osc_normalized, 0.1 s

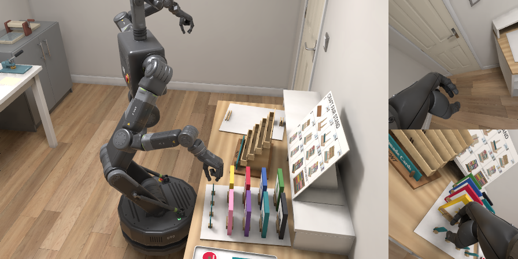R 117 -594 96, -9 -19 -98, 89 -45 0, 6, tips 15 32 124, 16 62 125, 6 44 74, -10 40 66, -21 39 60. L 368 430 361, 1 0 -100, -100 0 -1, 16, tips 15 -31 124, 24 -62 126, 6 -63 125, -10 -40 66, -21 -39 60. Base. Camera -343 -1623 1128, 28 77 -57, 94 -35 -1

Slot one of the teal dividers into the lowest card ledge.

[0.004, -0.006, -0.036, 0.000, 0.000, 0.000, 0.86, 0.000, 0.000, 0.000, 0.000, 0.000, 0.000, 0.000, 0.000, 0.000, 0.000, 0.000, 0.000, 0.000, 0.000, 0.000, 0.000, 0.000, 0.000, 0.000, 0.000, 0.000, 0.67, 0.000, 0.000, 0.000, 0.000, 0.000, 0.000, 0.000, 0.000, 0.000, 0.000, 0.000, 0.000, 0.000, 0.000, 0.000, 0.000, 0.000, 0.000]
